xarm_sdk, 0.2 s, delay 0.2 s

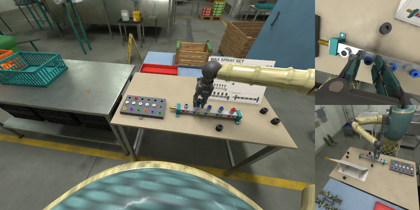R 666 -166 78, 0 1 -100, -1 -100 -1, 35. Base. Camera 128 10 618, 66 10 -74, 15 -99 0
arm.set_servo_cartesian([665.6, -166.3, 77.7, -179.4, 0.0, -0.4])
arm.set_gripper_position(262)
base.move(0.0, 0.0, 0.0)

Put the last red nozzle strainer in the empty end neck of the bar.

arm.set_servo_cartesian([676.0, -80.8, 85.5, -179.5, 0.1, -0.4])
base.move(0.1, 0.0, 0.0)
